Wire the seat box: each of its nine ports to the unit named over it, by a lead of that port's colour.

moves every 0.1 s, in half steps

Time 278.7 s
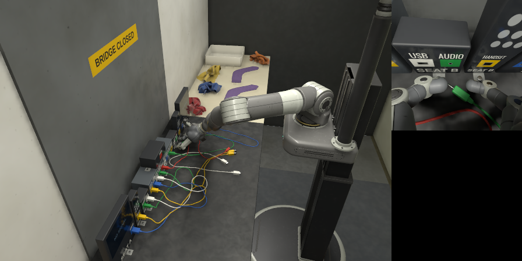C535 R468758587433568529532492595030t500472658i530624657m500526660r470624658e529650491

R504504499499498501500t500505500m500495500r500501499
R507506499499494501500
R508506500499492501500m500495500
R511506503497492500500t500503500m500494500
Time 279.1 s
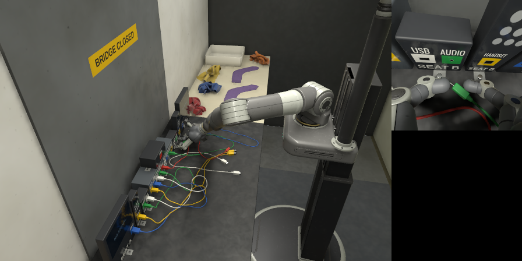C535 R469758587432568526527490596021t500477658i530624657m500521660r470623658e529651491

R511504503497490500500t500503500
R511504503499490501500m500500499
R510504505497492503500t500499499m500499499
R508504503496492501500t500500499i500498502m500496498r500500499
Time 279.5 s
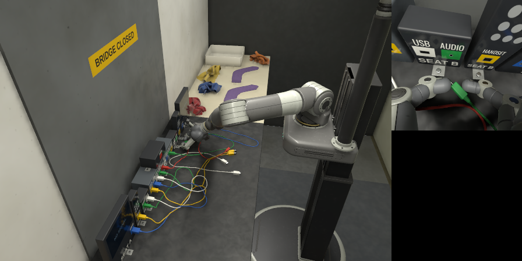C535 R471758587430568522521490597018t500478658i530624657m500519660r470623658e528653492

R506504503t500502498i500494505m500493497r500496503
Rt500503498i500493506m500492497r500492507
Ri500492506m500495498r500490508
Rt500504499i500492506m500495499r500490508
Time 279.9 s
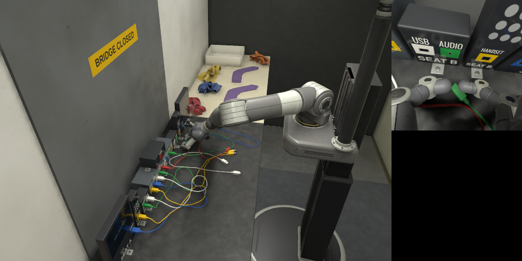C535 R472758588430568522520489597010t500479657i530617663m500512658r470620661e528653493

Rt500502500i500492506m500498500
Rt500502500i500492505r500492506
Rt500503500i500492505m500498500
R501508501497498503500t500502500i500493504
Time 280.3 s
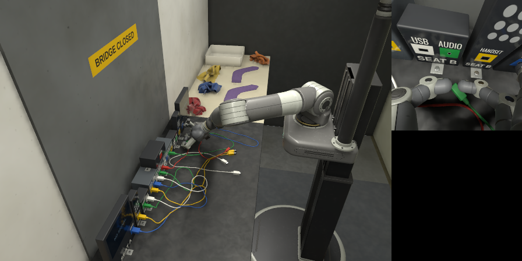C535 R472758588430568523521489597008t500480657i530607670m500512658r470618663e528653493

R504508504499498501500i500498502m500499501r500495504
R507508510499496501500i500502499r500498501
R512510516499496501500i500506496m500500501r500501499
R518510525i500507495r500503497
